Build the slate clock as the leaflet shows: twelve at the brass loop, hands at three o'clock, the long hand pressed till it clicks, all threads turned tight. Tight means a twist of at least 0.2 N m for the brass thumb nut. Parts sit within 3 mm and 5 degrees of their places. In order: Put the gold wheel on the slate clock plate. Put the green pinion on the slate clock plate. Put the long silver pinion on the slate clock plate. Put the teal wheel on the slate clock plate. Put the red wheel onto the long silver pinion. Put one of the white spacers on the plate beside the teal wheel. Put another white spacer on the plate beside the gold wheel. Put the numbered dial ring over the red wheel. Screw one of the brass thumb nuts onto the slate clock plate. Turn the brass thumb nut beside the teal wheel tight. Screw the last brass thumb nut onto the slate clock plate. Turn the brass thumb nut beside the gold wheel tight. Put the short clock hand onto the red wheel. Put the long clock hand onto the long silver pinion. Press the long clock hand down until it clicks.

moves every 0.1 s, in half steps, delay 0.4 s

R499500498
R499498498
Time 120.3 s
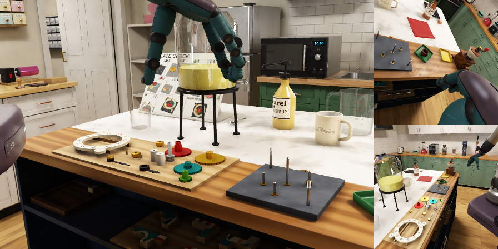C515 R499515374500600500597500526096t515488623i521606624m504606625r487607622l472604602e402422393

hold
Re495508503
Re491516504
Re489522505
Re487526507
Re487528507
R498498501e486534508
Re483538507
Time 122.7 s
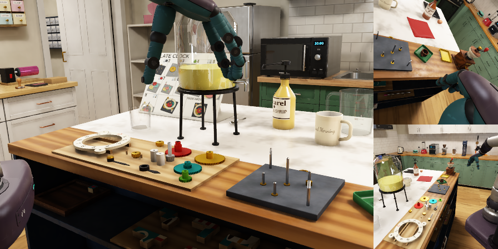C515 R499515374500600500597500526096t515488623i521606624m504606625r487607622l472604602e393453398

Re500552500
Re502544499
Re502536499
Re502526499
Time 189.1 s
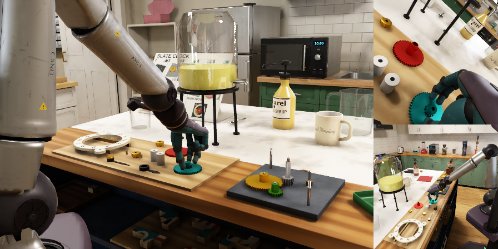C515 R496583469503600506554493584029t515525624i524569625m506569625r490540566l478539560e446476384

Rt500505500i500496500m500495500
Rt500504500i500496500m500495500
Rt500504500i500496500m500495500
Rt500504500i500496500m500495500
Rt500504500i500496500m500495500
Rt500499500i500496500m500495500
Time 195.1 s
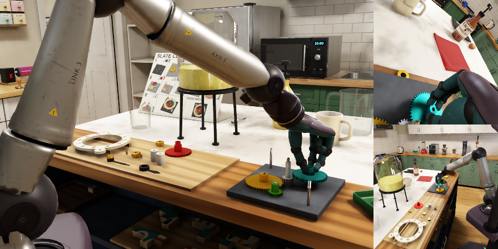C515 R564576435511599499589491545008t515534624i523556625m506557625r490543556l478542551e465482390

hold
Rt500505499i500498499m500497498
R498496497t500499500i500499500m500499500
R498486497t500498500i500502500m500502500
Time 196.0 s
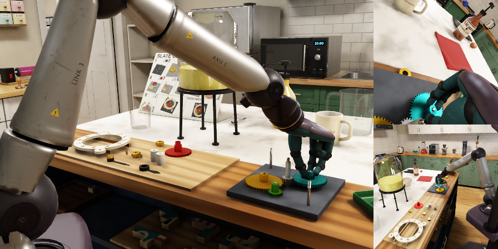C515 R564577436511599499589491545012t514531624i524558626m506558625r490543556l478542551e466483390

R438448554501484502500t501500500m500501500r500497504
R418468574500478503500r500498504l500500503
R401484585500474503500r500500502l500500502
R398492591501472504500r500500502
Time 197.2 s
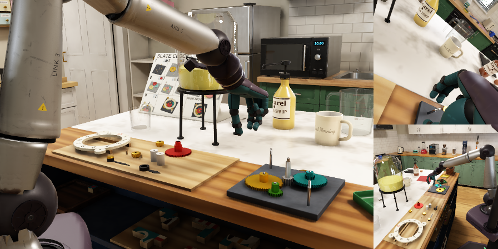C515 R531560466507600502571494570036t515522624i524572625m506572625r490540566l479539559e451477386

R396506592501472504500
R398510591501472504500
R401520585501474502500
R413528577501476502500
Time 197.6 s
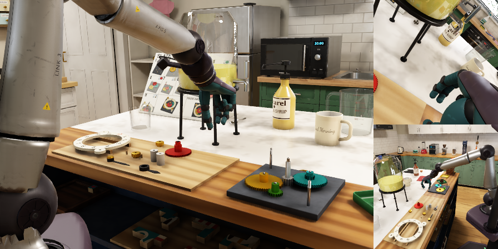C515 R513560482506600503558494581036t515522624i524572625m506572625r490540566l479539559e449477388

R435534554501482502500
R462534532
R482522513
R492512503
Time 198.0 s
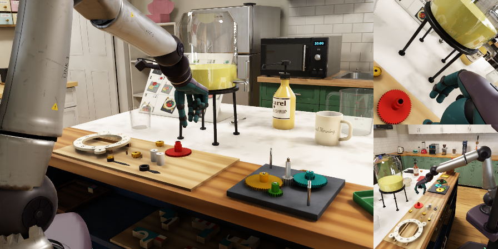C515 R496562498503600504545495589036t515522624i524572625m506572625r490540566l479539559e449479394

hold
hold
hold
R499506496
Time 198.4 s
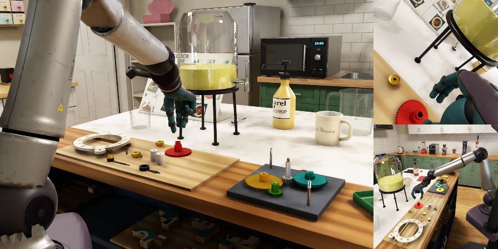C515 R489568504502600504539495592036t515522624i524572625m506572625r490540566l479539559e451481399

R499518496
R499538496
R498554497
R499560498
R499556498
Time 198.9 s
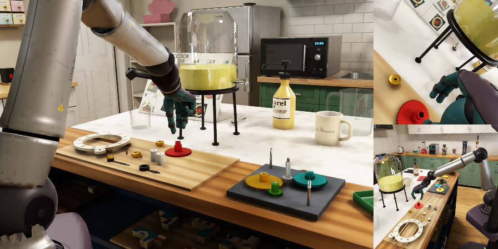C515 R489568504502600505539495592036t515522624i524572625m506572625r490540566l479539559e451481400

R499544496
R499532496
hold
hold
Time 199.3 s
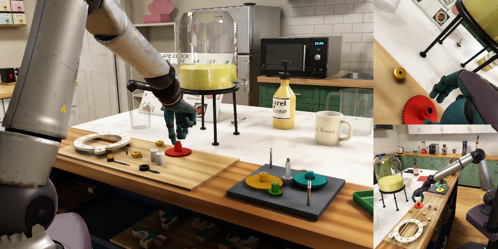C515 R489577504502600504539495592036t515522624i524572625m506572625r490540566l479539559e452482403

R499500498
hold
hold
Rt500505500i500495500m500495500
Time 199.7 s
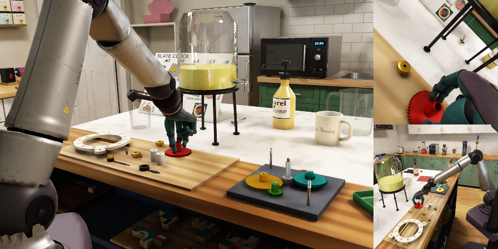C515 R489583503502600504539495592036t515522624i524572625m506572625r490540566l479539559e453484405

hold
Ri500495500m500495500
Rt500504500i500495500m500495500
Rt500504500i500495500m500495500
Rt500504500i500495500m500495500
Rt500504500i500495500m500495500
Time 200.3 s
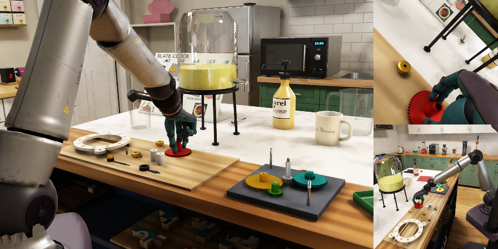C515 R489583504502600504539495592029t515525624i524569625m506569625r490540566l479539559e453484405

Rt500501500m500495500
Ri500498500m500499500
Rt500505499i499497499m500499499
Rt501511497i499496498m500497498r500500497l500500498
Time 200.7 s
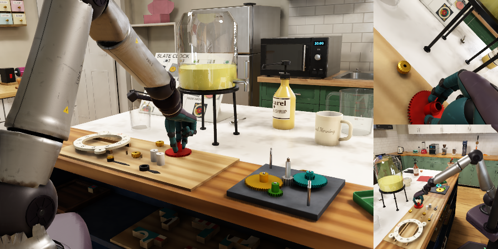C515 R489583504502600504539495592019t515529624i524563626m506563625r490540566l479539559e453484405

Rt501510497l501500497
Rt501510498i499495499m500496499r500500497
R499486498t501509498r500500497l501501498
R498470497r500500497l500500498
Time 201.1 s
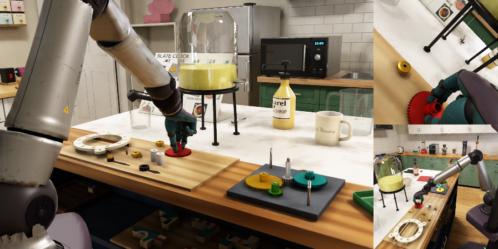C515 R489583504502600504539495592017t515529625i524561626m506561626r490540566l479539559e453484405

R500438497i499494498r500500497l500500498
R503412493
R518394477502504499500m499496498r500501497l500501498
R537396456500510500500t501511497i499494498m499495498l500501498
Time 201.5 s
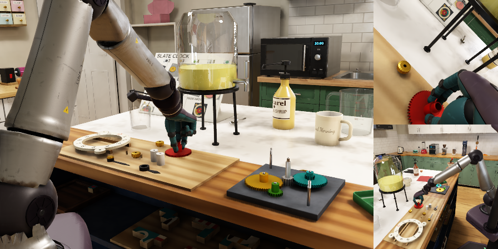C515 R489583503502600504539495592016t515531624i524562626m507561626r490540562l479540556e453484405

R562414431500518500500t501512497i499493498l500501498
R576440414500524500500m500495498r499501498l500501498
R588466403500528500500
R591482398500528500500
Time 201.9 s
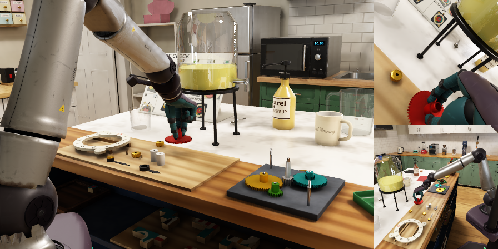C515 R490570503502600505539495592016t515530624i524561626m506560626r490540559l479540554e451481399

R593492396500530500500r500502499
R593494396500530500500
R593498396500530500500
R595496395500528500500
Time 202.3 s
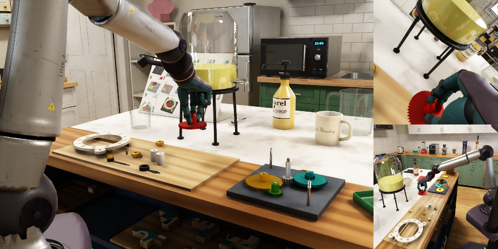C515 R502559490503600505551495586015t515531624i524561626m506560625r490542556l478542551e448477390

R595498395500528500500
R593498396500528500500
R593500396500530500500
R593500396499530498500
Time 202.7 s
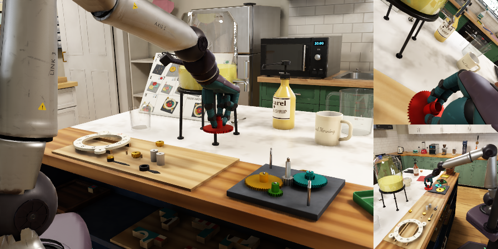C515 R519558472503600504565495576015t515531624i524561626m506560625r490543556l478542551e448476384

R588506400499528498500
R581510407499524498500
R560516430500518500500e521506509
R539518452500512500500
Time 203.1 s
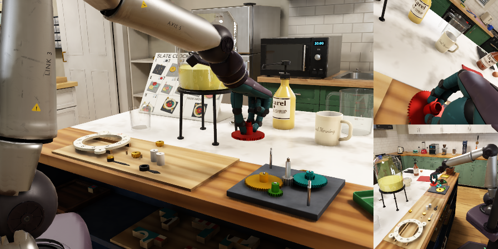C515 R535558455504600504577495564015t515531624i524561626m506560625r490543556l478542551e449476382

R518514477
hold
hold
hold
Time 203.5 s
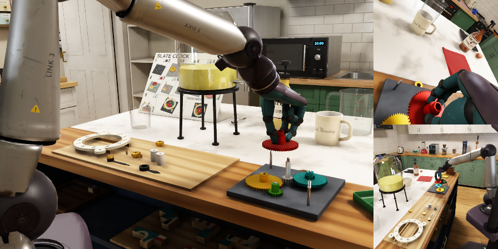C515 R550560440504600503586495551015t515531624i524561626m506560625r490543556l478542551e453477382

hold
R498506497500502500500
R499512496
R499518496
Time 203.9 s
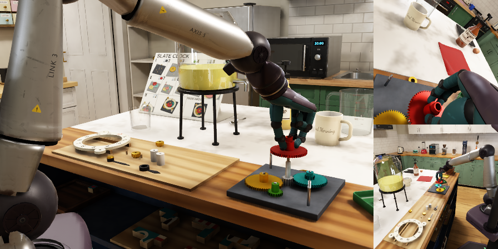C515 R553562437504600502587495549015t515531624i524561626m506560625r490543556l478542551e454477383

R498518497
R498516497
R499512498
R499508498
hold
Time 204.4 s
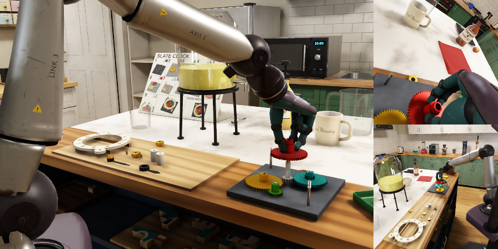C515 R553563437504600502587495548015t515531624i524561626m506560625r490543556l478542551e455478384

hold
hold
R498510497
R498526497
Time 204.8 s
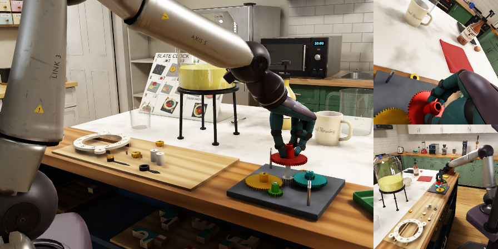C515 R553566437504600502587495548015t515531624i524561626m506560625r490543556l478542551e456478384

R498542497
R499548498
R499542498
R499530498
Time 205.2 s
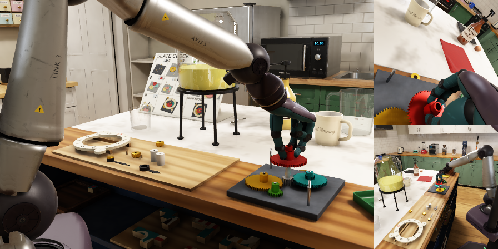C515 R552567437504600502587495548015t515531624i524561626m506560625r490543556l478542551e456478384

R499516498
hold
R498500497
hold
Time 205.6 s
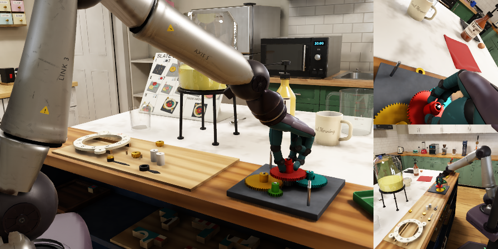C515 R553575437504600502587495548015t515531624i524561626m506560625r490543556l478542551e459479386

hold
Rt500506498i499496499m500498499
R499496498t500499500i500499500m500499500
R499486498t500498500i500502500m500502500
R499472498t500496500i500504500m500504500
R499446498500500500500t500491500i500512500m500512500r500499502l500499501
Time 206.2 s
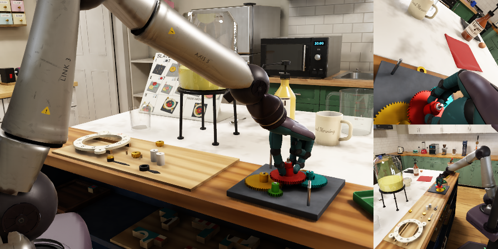C515 R553576437504600502587495548015t515531624i524561626m506560625r490543556l478542551e460480386

R494426499i500510500m500510500r500496504l501497503
R479424508500496500500t500496500i500506500r500499505l501498505
R455434523500490500500r500499503
R426454541500484500500r500501505l500500502
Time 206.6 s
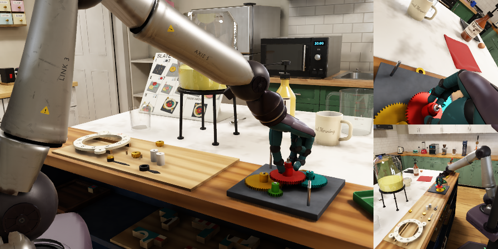C515 R553574437504600502587495548022t515527625i524564626m506563625r490543556l478542551e459479386

R402472555500480500500l500500502
R388486563501480502500
R383494567500478500500r500500502l500500502
R383496567500478500500
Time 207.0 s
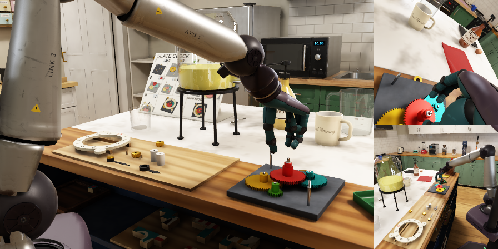C515 R548562439504600502586495551036t515521625i524572626m506572625r490541561l479539556e453477383

R383498567500476500500r500499501l500500502
R380498566501476502500r500499501
R380500566501478502500l501500501
R380500566500478500500
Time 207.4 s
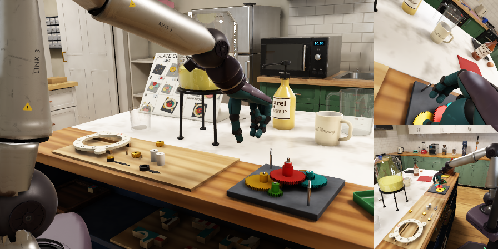C515 R529560450504600503579495562036t515521625i524572626m506572625r490541565l478539558e444475379

R383502567500478500500
R383506567500476500500
R385514565501478502500
R391526561502478499500
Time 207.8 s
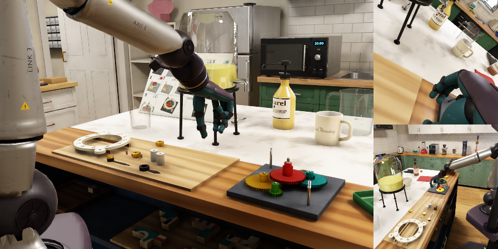C515 R509560462503600503570495572036t515521625i524572626m506572625r490540566l479539559e439474376

R404536554500482500500
R431540537500486500500
R459536522501492502500
R483524507
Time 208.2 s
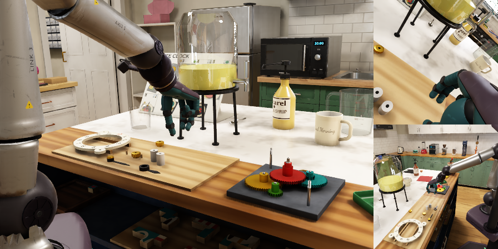C515 R489561474503600504559495580036t515521625i524572626m506572625r490540566l479539559e437474376

hold
hold
hold
hold
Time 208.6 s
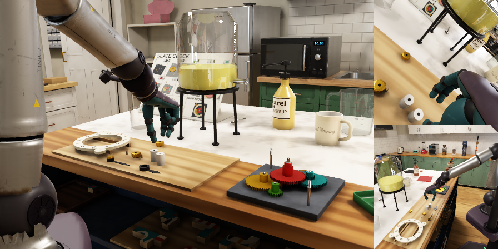C515 R478568480503600504553495585036t515521625i524572626m506572625r490540566l479539559e438474380

R500512497
R500528497
R499550498
R499562498
R500560497
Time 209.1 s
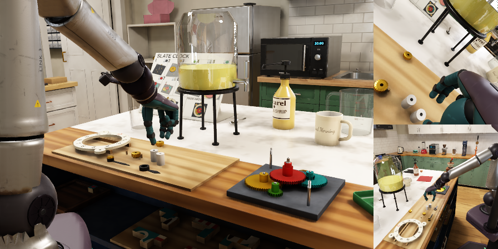C515 R478569481503600504553495585036t515521625i524572626m506572625r490540566l479539559e439475381

R499546498
R500524497
hold
hold
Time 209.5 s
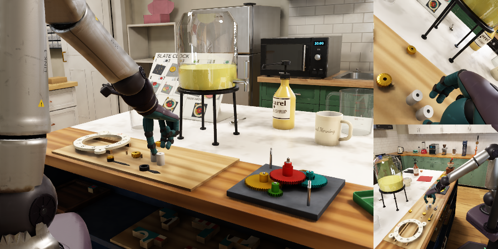C515 R477577481503600504553495585036t515521625i524572626m506572625r490540566l479539559e440475385

hold
Rt500506500i500493500m500495500
hold
Rt500505500i500493500m500495500
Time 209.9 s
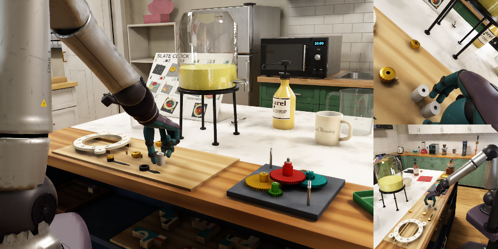C515 R478582481503600504553495585036t515521625i524572626m506572625r490540566l479539559e440476389

Rt500505500i500493500m500495500
Rt500505500i500493500m500495500
Rt500505500i500492499m500495500
R499500498t500501500i500496499m500495500
Ri499498499m500495500
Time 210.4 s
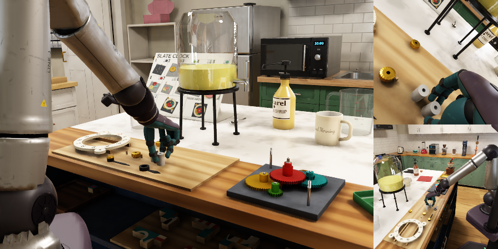C515 R478582481503600504553495585024t515527625i524565626m506567625r490540566l479539559e440476389

Rt500504499i499497499m500499499
Rt501509498i499495499m500499499r500500499l500500499
Rt501514496i499493498m500497498r500500497l500500497
Rm500495498
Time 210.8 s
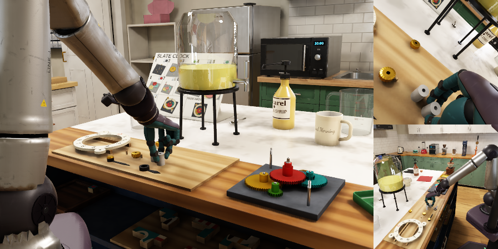C515 R478582481503600504553495585016t515529625i525559626m506561626r490540566l479539559e440476389

R500496497t502512497r500500497l501500497
R500486497i498493498r500500497l501501498
R499470498m500494498r500500497l501501498
R499440498r500500497l500500498
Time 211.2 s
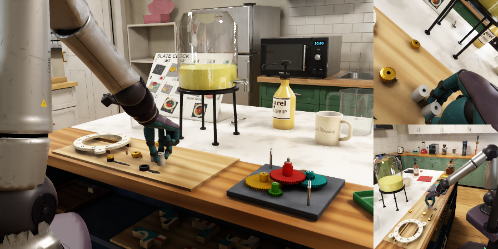C515 R478582481503600504553495585014t514531624i524559626m506561625r490540564l479539557e440476389

R505412494t502512497r500500497l500500498
R521396478500506500500l500500498
R541396458500510500500t502513496m499494497r500501498l500501498
R567416435500518500500
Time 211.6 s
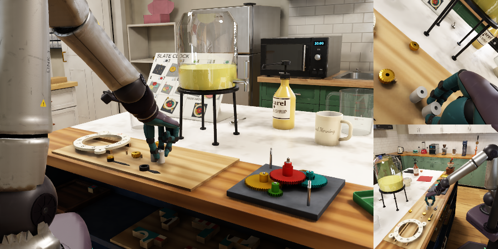C515 R478579481503600504553495585014t514531625i524559626m506561625r490540561l479540555e440476387

R585442419500522500500
R596466411500524500500r499501499l500501499
R601482408500526500500
R603492407500526500500
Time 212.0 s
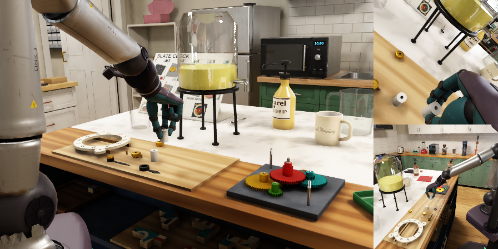C515 R482563477503600504556495583014t514531624i524559626m506561625r491541558l479540552e438474377

R603498404500526500500m500495498r500501499
R605500403499526498500
R605498403499528498500
R603498404500528500500
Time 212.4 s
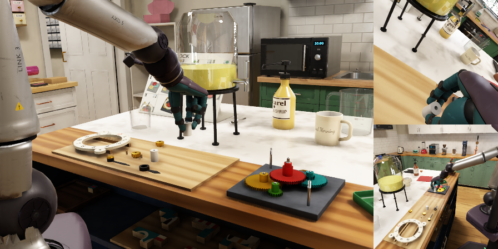C515 R499557462503600504567495574014t514531624i524559626m506560625r490542557l478542551e434474370

R603498404500526500500
R603500404500526500500
R603500404499526498500
R603500404499528498500
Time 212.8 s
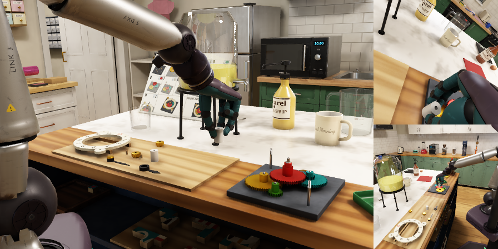C515 R517557446504600503578495562014t514531624i524559626m506561625r490542556l478542551e434474370

R602500405499526498500
R597506409500526500500
R590512416500524500500
R568518434500518500500
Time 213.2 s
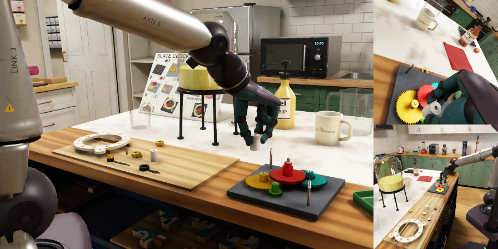C515 R535557430504600503587495549014t514531624i524559626m506561625r490542556l478542551e437474373

R543520457499512498500
R521514478
hold
hold
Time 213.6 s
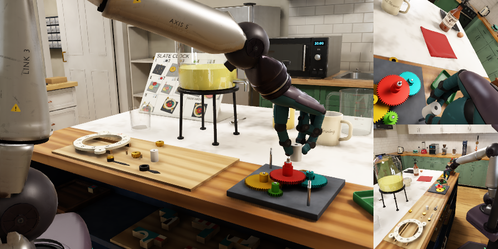C515 R552558415504600502593495535014t514531624i524559626m506561625r490542556l478542551e445475377

R499500498502500499500
hold
hold
hold
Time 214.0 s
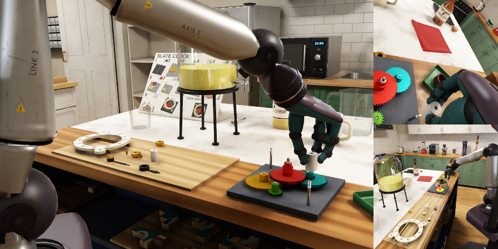C515 R556561411505600501595495532014t514531624i524559626m506561625r490542556l478542551e450476378

R496510498504500502500
R496520498507500503500e509502506
R496530498
R499532498
R499528498501500502500
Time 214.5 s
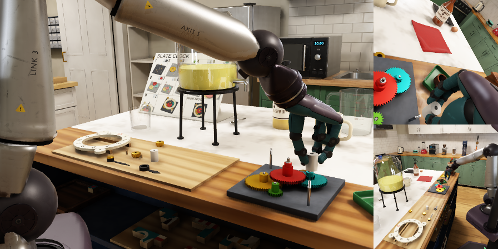C515 R556561411505600502595495532014t514531624i524559626m506561625r490542556l478542551e450476378

R499522498
R498512497
hold
hold
